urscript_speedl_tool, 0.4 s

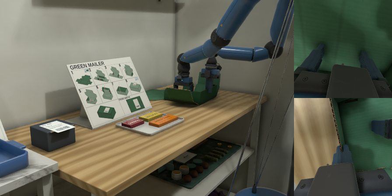R 352 370 1690, -7 99 -10, -83 0 56, 4. L 214 419 1737, 2 100 4, 83 0 -56, 87. Base. Camera 1255, 0 24 97, 100 0 0

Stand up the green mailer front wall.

speedl(in_tool([0.000, 0.002, 0.002, 0.00, 0.00, 0.00]), a=5) # right
rq_move(254) # right
speedl(in_tool([-0.003, -0.012, -0.021, 0.00, -0.03, 0.00]), a=5) # left
rq_move(17) # left
set_base([0.000, 0.000, 0.000])
